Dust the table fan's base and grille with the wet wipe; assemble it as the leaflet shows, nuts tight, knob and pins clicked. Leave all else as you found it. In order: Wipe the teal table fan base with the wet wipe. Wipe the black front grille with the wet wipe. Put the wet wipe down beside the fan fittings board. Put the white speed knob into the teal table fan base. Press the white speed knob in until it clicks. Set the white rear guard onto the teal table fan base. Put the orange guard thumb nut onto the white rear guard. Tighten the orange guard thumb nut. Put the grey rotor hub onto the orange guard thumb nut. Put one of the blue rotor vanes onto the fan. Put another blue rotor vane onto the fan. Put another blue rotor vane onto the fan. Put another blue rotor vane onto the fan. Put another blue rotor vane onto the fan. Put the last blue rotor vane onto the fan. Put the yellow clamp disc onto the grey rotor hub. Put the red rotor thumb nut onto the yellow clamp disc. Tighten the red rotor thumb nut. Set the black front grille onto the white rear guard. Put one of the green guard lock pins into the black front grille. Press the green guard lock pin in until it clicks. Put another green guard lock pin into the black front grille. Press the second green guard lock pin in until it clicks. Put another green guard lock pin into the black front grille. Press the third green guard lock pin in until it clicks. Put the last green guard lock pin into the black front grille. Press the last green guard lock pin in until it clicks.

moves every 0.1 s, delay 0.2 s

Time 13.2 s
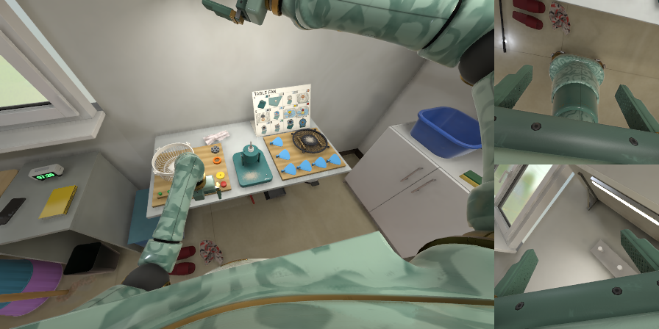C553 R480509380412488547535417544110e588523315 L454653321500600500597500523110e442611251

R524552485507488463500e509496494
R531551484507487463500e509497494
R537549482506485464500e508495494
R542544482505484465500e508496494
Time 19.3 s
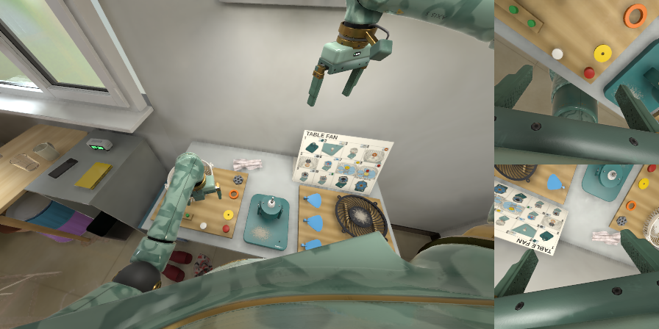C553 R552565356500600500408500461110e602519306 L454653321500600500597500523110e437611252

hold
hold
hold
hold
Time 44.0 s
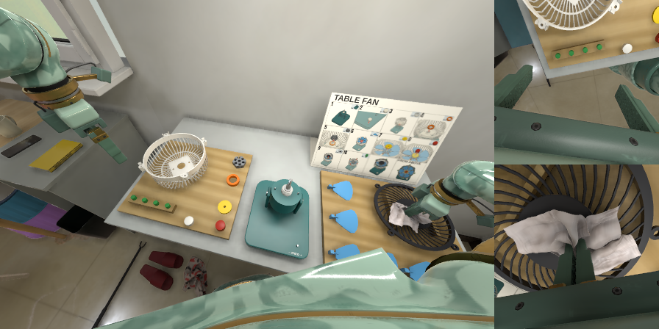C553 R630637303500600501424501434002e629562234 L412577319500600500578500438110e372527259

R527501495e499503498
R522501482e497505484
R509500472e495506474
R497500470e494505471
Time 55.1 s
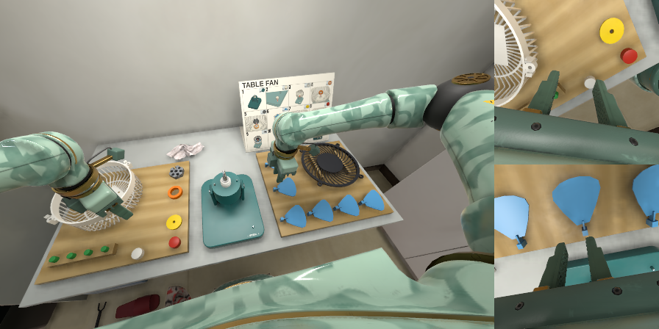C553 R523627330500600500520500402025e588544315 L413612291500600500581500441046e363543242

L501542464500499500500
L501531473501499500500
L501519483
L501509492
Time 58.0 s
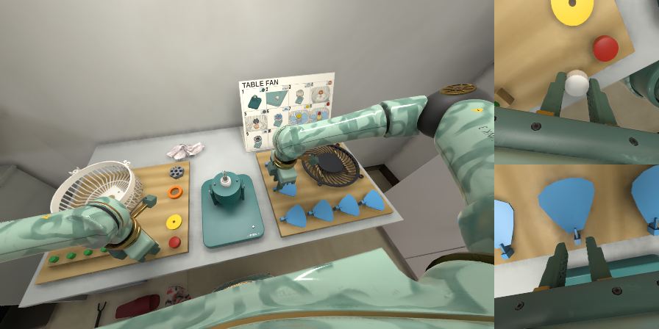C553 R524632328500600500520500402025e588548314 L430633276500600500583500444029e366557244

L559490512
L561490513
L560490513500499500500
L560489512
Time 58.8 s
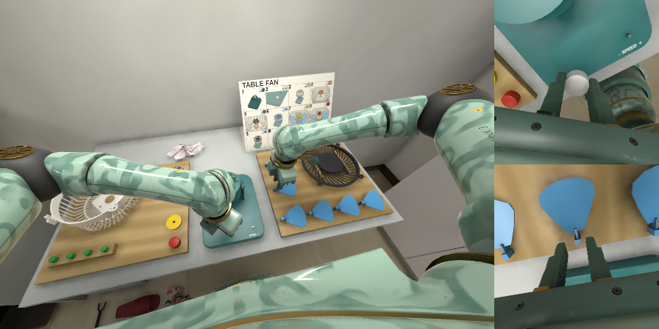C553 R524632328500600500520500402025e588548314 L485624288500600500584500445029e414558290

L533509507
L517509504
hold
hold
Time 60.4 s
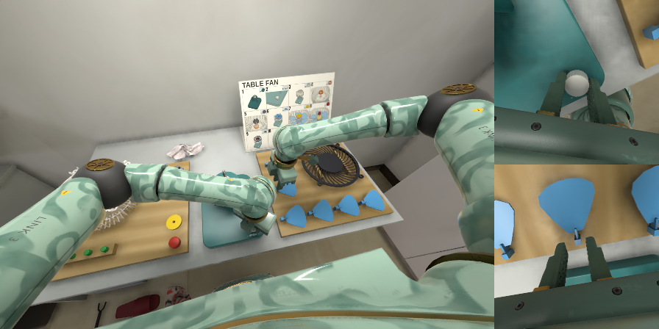C553 R524632328499600500520500402025e588548314 L501639291500600500584500446029e430569289

hold
hold
L500501500
L500500500500500500511
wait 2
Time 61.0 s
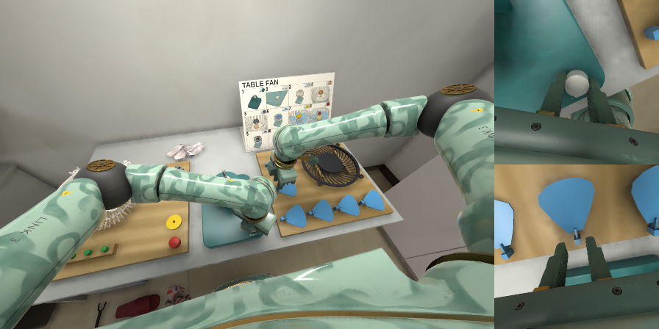C553 R524632328499600500520500402025e588548314 L501640291500600500584500446030e430569289

L500499499
L500498499
L500493500
L500488500
L500488500
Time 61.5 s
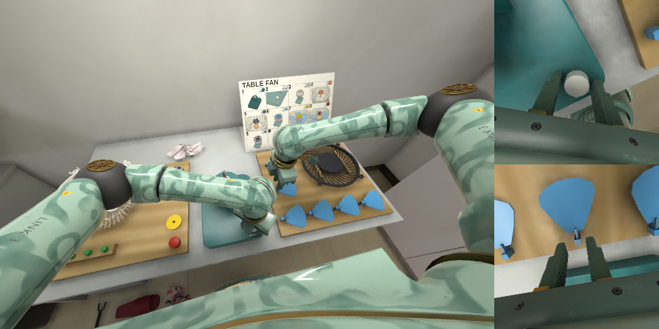C553 R524632328499600500520500402025e588548314 L501640291500600500584500446040e430569289

L500492500
hold
hold
L500499499500500500460
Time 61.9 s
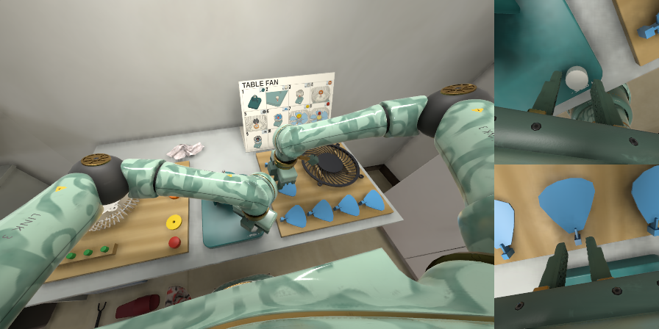C553 R524632328499600500520500402025e588548314 L501635291501600500584500446040e430566290

hold
hold
L499500500
hold
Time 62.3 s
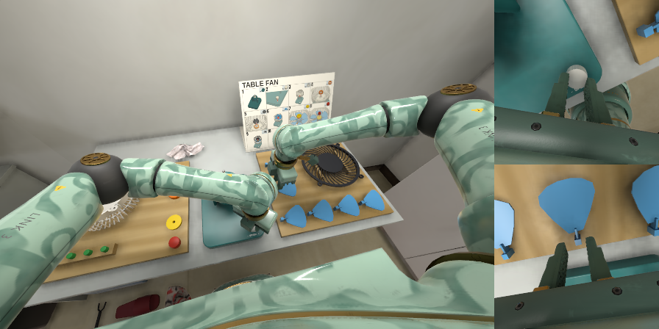C553 R524632328499600500520500402025e588548314 L501635291501600500584500446007e430566290

L500501500
L500503500
L500506499
L500508499
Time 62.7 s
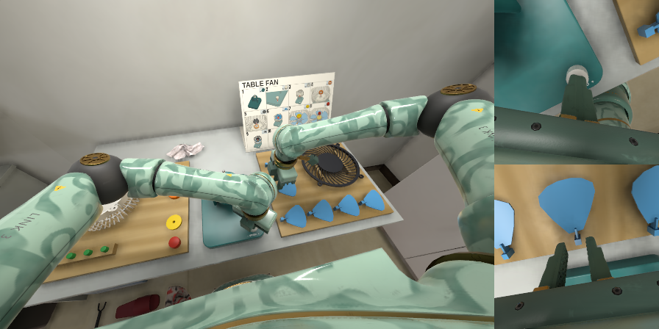C553 R524632328499600500520500402025e588548314 L501636291501600500584500446000e430567290

L500509499
L500513499
L500515499
L500516499
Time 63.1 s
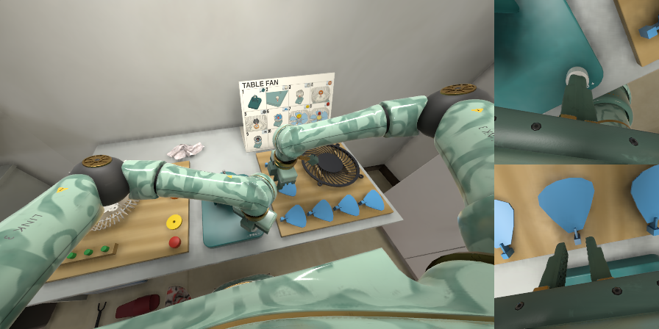C553 R524632328499600500520501402025e588548315 L501637292501600500584500446000e430567290

hold
hold
hold
L500507500
L499498500
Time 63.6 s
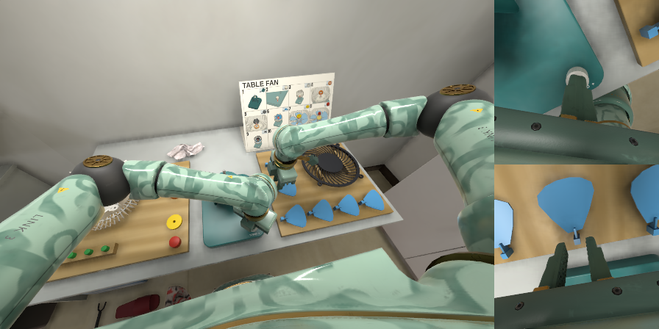C553 R524632328500600500520501402025e588548315 L501637292500600500584500446000e430567290

L495488500e492495500
L488479499
L470478498
L453481499500500500536
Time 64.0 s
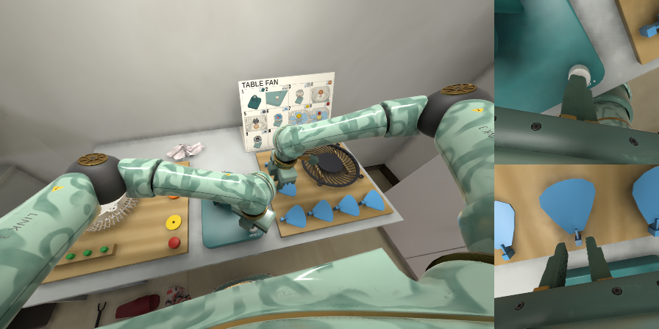C553 R524632328499600500520500402025e588548314 L498633291501600500584500446000e426565290

L442483500
L438483499
L438484498e440486474
L437484498e441487467
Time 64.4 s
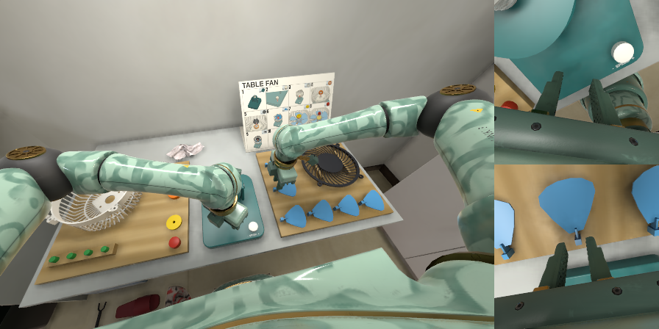C553 R524632328499600500520500402025e588548314 L479626291501600500584499446036e410559288

L436486498499502501500e444487461
L437487499500505501500
L436490498500508501500
L436493498500512500500
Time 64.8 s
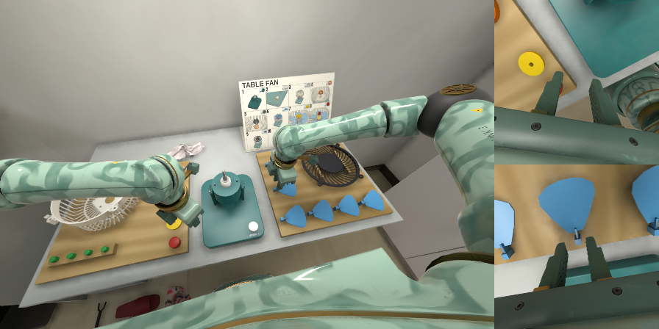C553 R524632328499600500520500402025e588548314 L452619291501600500583499444036e386554274

L435496498500516500500
L435498498500518501500
L435499499500520501500
L436500499500521501500
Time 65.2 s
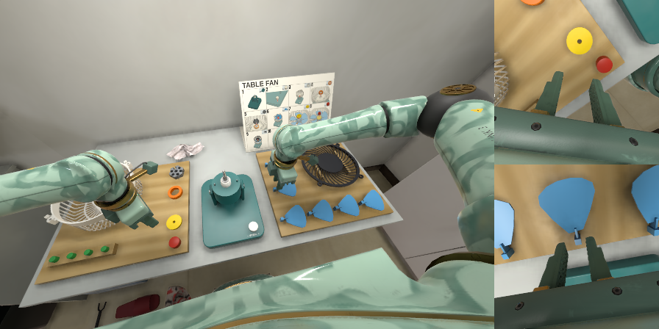C553 R524632328499600500520500402025e588548314 L425617290502600501571499429036e367550251

L435500499500521501500
L435500499500521501500
L438500498500520501500
L443500498500519501500
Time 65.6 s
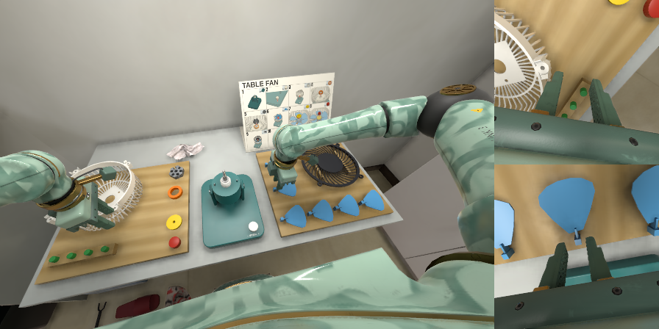C553 R524632328499600500520500402025e588548314 L394617290501600501542500409036e360547227

L457499499500514501500
L473500500500509501500
L487500500500505500500
hold
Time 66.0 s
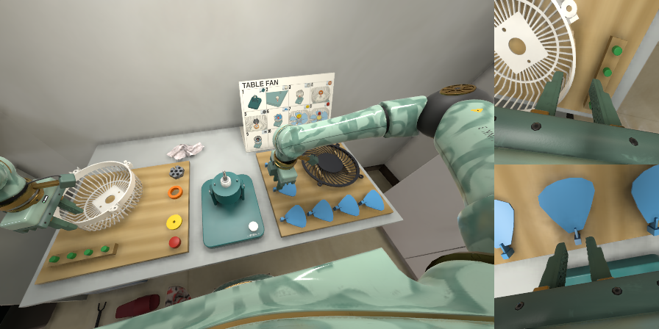C553 R524632328499600500520500402025e588548314 L376617289501600500524500403036e359545221

hold
hold
hold
L501507501
L502515501501500501500
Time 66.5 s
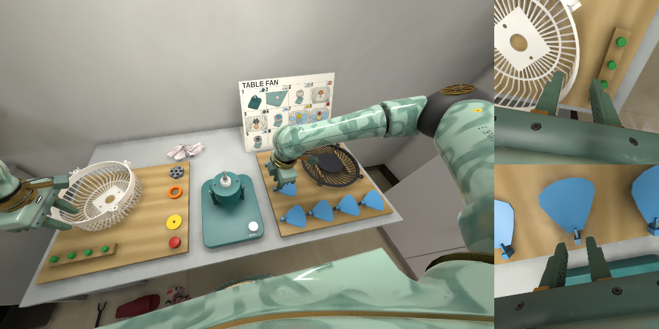C553 R524632328499600500520500402025e588548314 L374617289501600500521500402036e359545220

L502518501
L501517500
L500515500500500500500
L500513499
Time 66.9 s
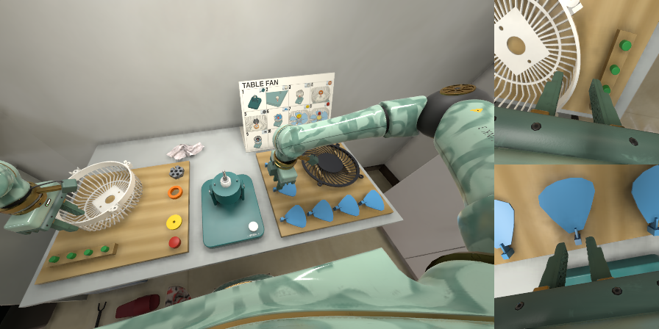C553 R524632328499600500520500402025e588548314 L374623290500600501521501402036e359547222

L500508500
hold
hold
L500500499500500500464
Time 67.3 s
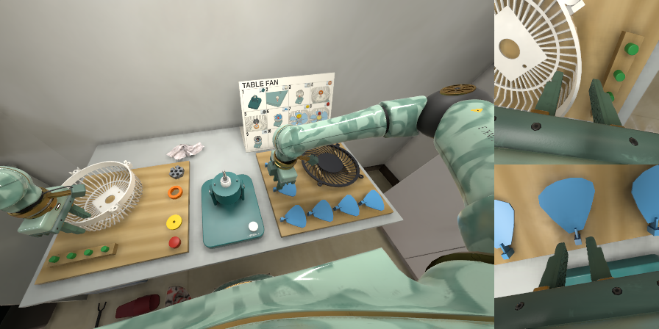C553 R524632328499600500520500402025e588548314 L374628290500600501521501402036e359548223

hold
hold
L501499500
L501498500
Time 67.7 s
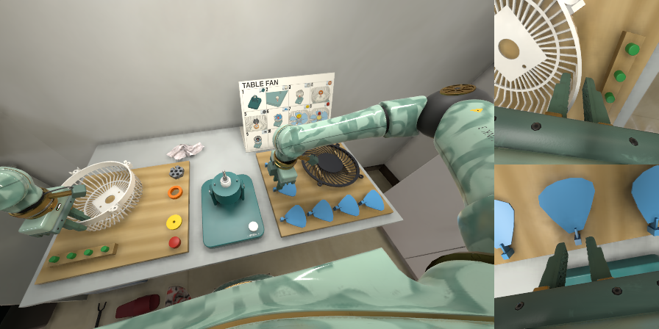C553 R524632328499600500520500402025e588548314 L374628290500600501521501402004e359549223

L500491500
L501483500
L507471501501502500500
L515461501502504501500
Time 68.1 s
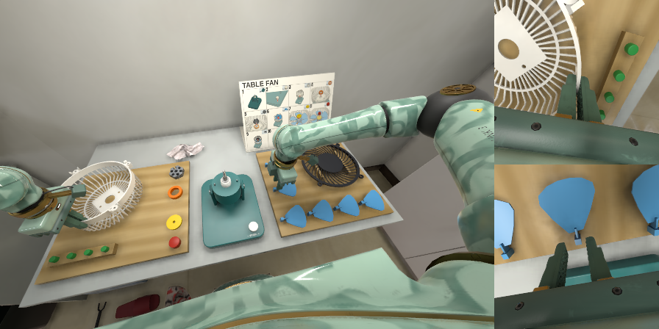C553 R524632328499600500520500402025e588548314 L374627290500600500521499402005e360548223

L528460502503507501500
L540463503503511500500
L547465503502513499500e501493514
L548465503502513499500e502492519
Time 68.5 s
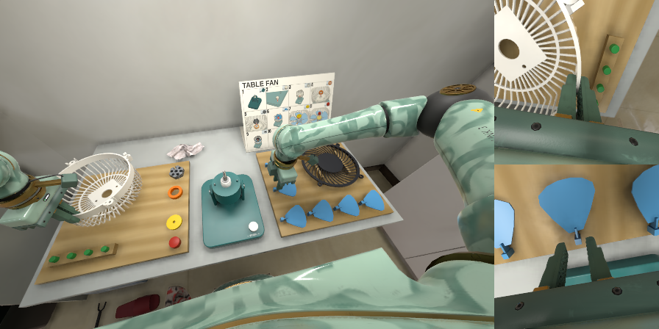C553 R524632328500600500520500402025e588548314 L383612290500600499513499401005e359545224

L548465503502512500500e503490524
L548465503502513500500
L548465503502513499500
L548465503502513499500
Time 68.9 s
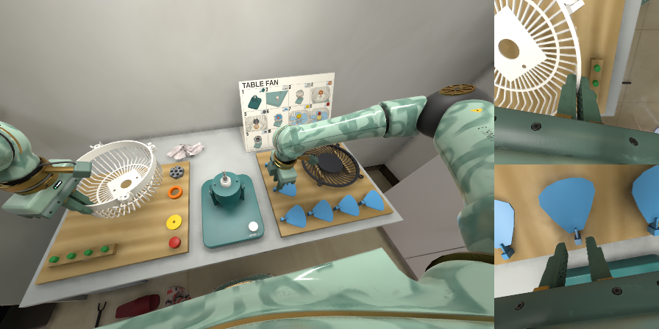C553 R524632328500600500520500402025e588548314 L403597291499600499495498400005e361541235

L548465502502512499500
L549466502503513499500
L549470503503513499500
L550474503502512499500
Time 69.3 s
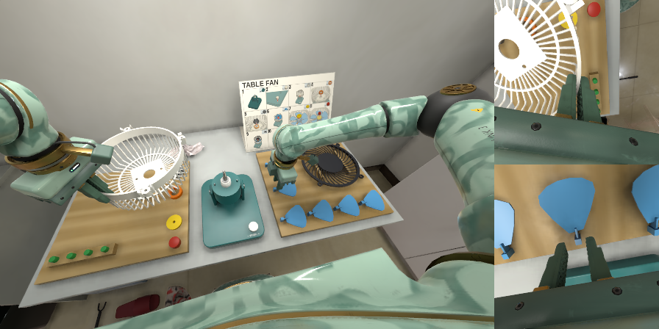C553 R524632328500600500520500402025e588548314 L423583291500600498476498403005e367533251

L552481502502512499500
L554487502502512499500
L557493502502513499500
L554498503502511498500
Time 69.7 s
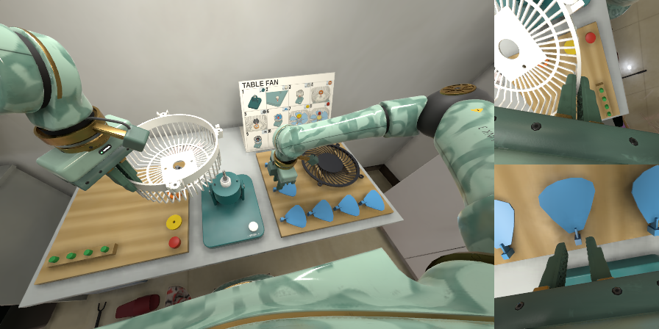C553 R524632328500600500520500402025e588548314 L444574292499600499458498409005e380525269

L538509502502507498500
L519519501502504498500
L506522500
L501520500501500499500
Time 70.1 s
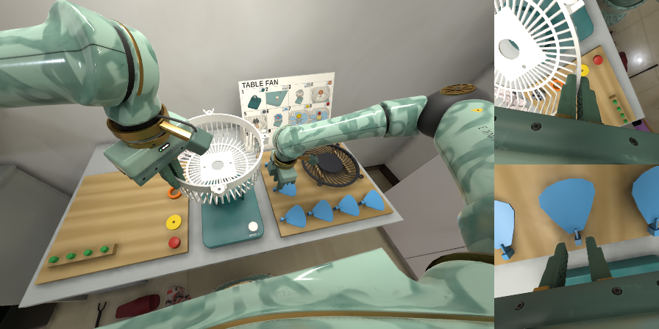C553 R523632328499600500520500402025e588548314 L462575293499600499446499416005e391524279

L500518500
L501517500
L500512499
L500506499
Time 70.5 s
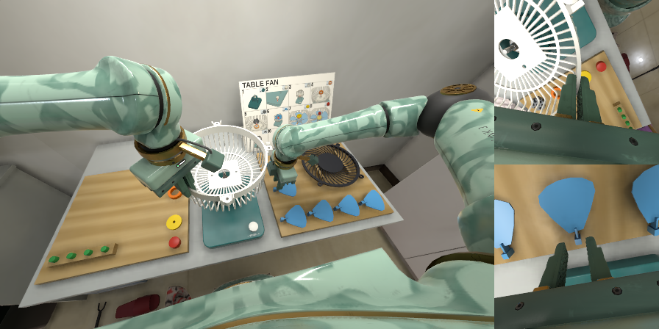C553 R524632328499600500520500402025e588548314 L464586294499600499445498416005e393533281

L500501500
hold
hold
L501498500503500498500
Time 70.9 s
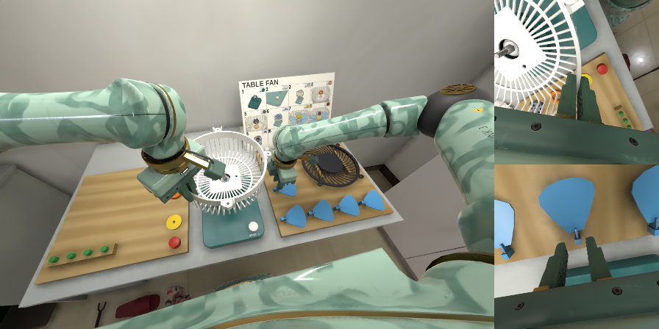C553 R524632328499600500520500402025e588548314 L464589293499600498445498416005e393535281

hold
hold
hold
L500498500502500499500
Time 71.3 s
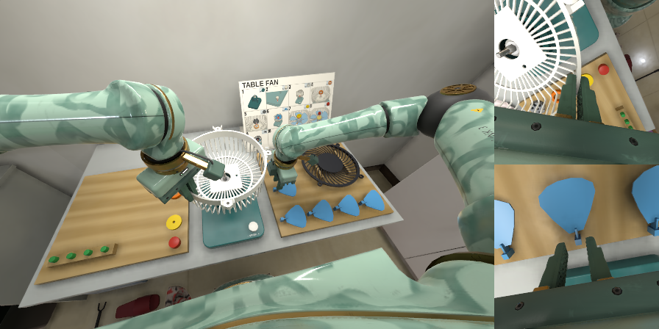C553 R524632328499600500520500402025e588548314 L464589294500600500445500416005e393535281

L500499499
L500501499
L501503499502500498500
L501505500
L501506499
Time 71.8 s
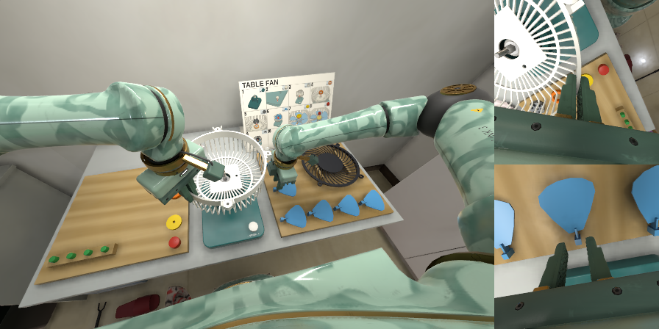C553 R524632328499600500520500402025e588548314 L464590293500600500445500416005e392536281

L500506499502500499500
L500504500
L501502500
L501500500
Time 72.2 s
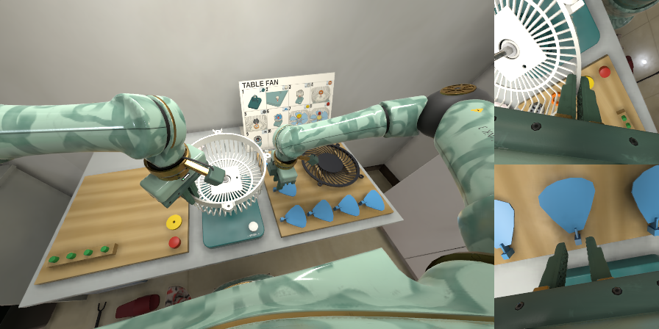C553 R524632328499600500520500402025e588548314 L464593293501600501445501416005e392539281

hold
hold
hold
hold
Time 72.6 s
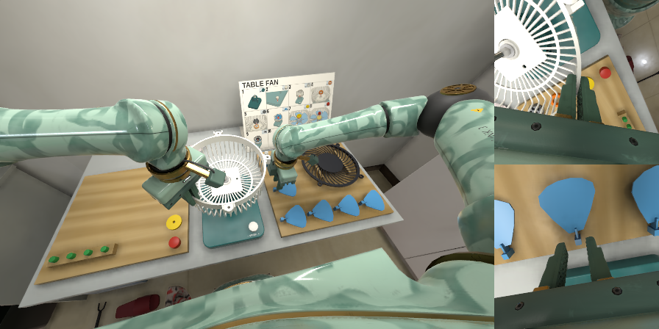C553 R524632328499600500520500402025e588548314 L464594293501600501445501416005e392539281

hold
hold
L501497500502500498500
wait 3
L501499500
L501500500
L501502500
L501503500
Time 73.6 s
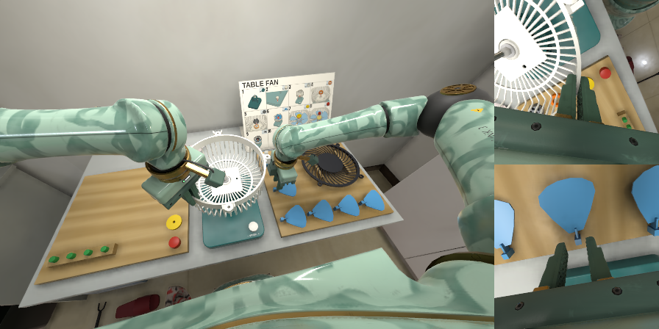C553 R524632328499600500520500402025e588548314 L464594293501600501445501416005e392540281

L501504500
L501504500
L502505500
L502503501
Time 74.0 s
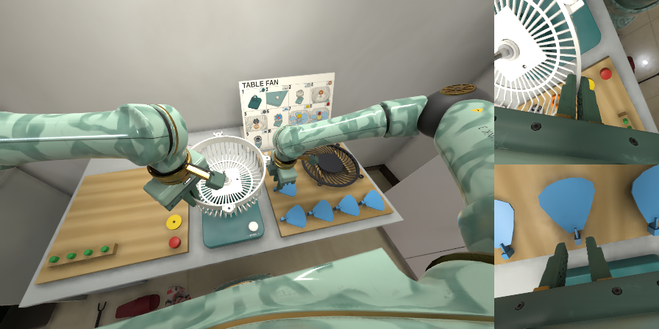C553 R524632328499600500520501402025e588548315 L464596293501600502445502416005e392541281

hold
L501500501
hold
hold
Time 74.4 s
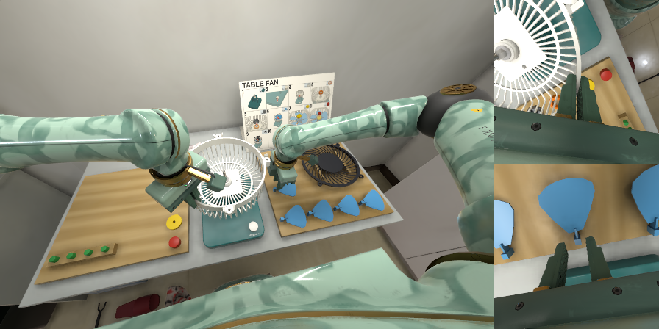C553 R524632328499600500520500402025e588548314 L464597293501600501445502416005e392542281

L501501501500500500520
hold
hold
hold
L500496498
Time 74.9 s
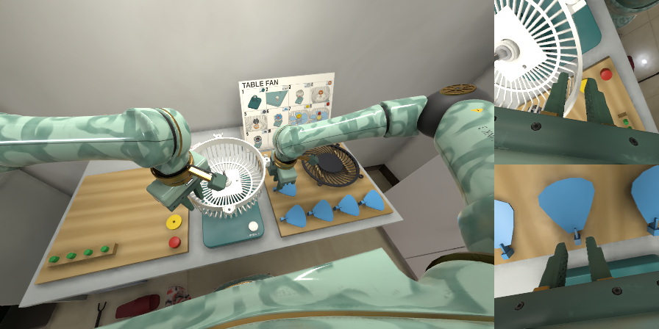C553 R524632328499600500520500402025e588548314 L464598293501600501445501416025e392542281

L501489499e500496500
L500478500500497500500
L498467502500491500500
L487470511500481500540
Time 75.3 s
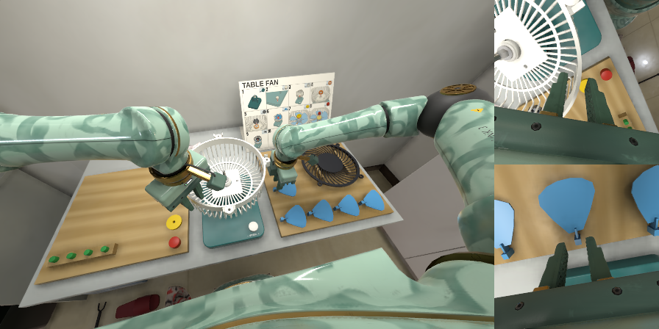C553 R524632328499600500520500402025e588548314 L464595293501600501446501416025e392539281

L470483525500471500540
L457495535500466500535
L452499539499464500500
L454502538500464500500
